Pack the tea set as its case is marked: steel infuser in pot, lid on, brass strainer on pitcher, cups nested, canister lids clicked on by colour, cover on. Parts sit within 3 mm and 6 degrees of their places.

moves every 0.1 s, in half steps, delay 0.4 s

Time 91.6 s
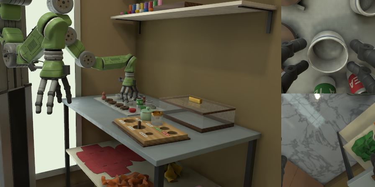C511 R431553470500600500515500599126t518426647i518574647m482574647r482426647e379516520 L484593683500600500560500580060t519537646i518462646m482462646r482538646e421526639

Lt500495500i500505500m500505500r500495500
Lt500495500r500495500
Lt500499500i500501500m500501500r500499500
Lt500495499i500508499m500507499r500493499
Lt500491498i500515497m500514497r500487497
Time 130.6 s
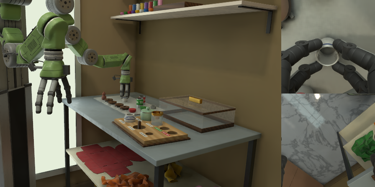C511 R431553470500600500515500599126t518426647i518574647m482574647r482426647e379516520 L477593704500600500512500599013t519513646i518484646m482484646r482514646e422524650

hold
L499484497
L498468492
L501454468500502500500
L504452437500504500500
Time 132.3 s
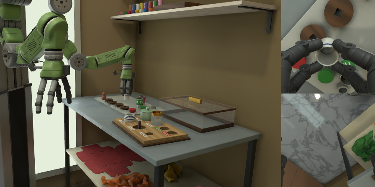C511 R431553469500600500515500599126t518426647i518574647m482574647r482426647e379516520 L482579655500600501525499597013t519513646i518485646m482484646r482514646e411529626

L508492395497508501500
L509490398497508501500
L507492396498510499500
L508492395498510499500
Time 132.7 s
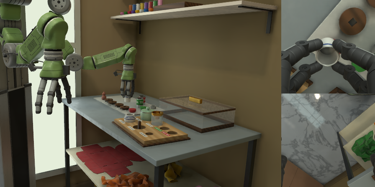C511 R431553469500600500515500599126t518426647i518574647m482574647r482426647e379516520 L484577636500600501531499595013t519513646i518485646m482484646r482514646e410530622

L510492396498508499500
L509496398497508501500
L507502401497508501500
L506506410498508499500
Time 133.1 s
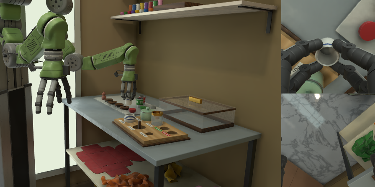C511 R431553469500600500515500599126t518426647i518574647m482574647r482426647e379516520 L487575613500600501537499593013t519513646i518485646m482484646r482514646e412529618

L505512435
L503516464498502499500
L501512487
Lt500492497i500510497m500510497r500491497
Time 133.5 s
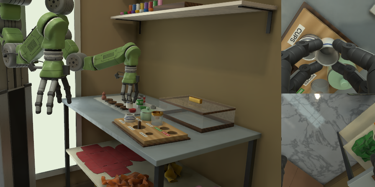C511 R431553469500600500515500599126t518426647i518574647m482574647r482426647e379516520 L489575588499600501544500590013t519513646i518485646m482484646r482514646e419528610

Lt500494497i500508497m500508497r500493497
L498498503r500493498
hold
hold
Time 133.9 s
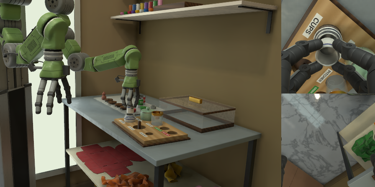C511 R431553469500600500515500599126t518426647i518574647m482574647r482426647e379516520 L490578580500600501545500589013t519513646i518485646m482484646r482514646e420528609

hold
L500498504
hold
hold
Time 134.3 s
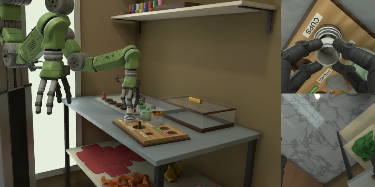C511 R431553469500600500515500599126t518426647i518574647m482574647r482426647e379516520 L490578581500600500545500589013t519513646i518484646m482484646r482514646e420528609

hold
L497502501
L497504501
L497506501
L497508501
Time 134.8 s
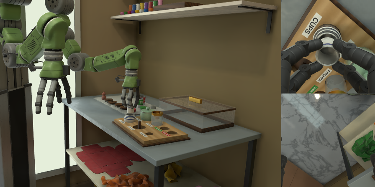C511 R431553469500600500515500599126t518426647i518574647m482574647r482426647e379516520 L491578581500600500545500589013t519513646i518485646m482485646r482514646e420528609

L497510501
L499510502
L499510502
L497508501
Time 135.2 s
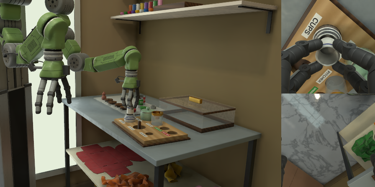C511 R431553469500600500515500599126t518426647i518574647m482574647r482426647e379516520 L490579581500600500545500589013t519513646i518485646m482485646r482514646e420528609

L497510501
L497510501
L498510503
L499508502
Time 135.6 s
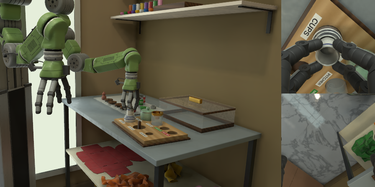C511 R431553469500600500515500599126t518426647i518574647m482574647r482426647e379516520 L490582581500600500545500589013t519513646i518485646m482485646r482514646e419529609

L499510502
L497510501
L497510501
L499508502
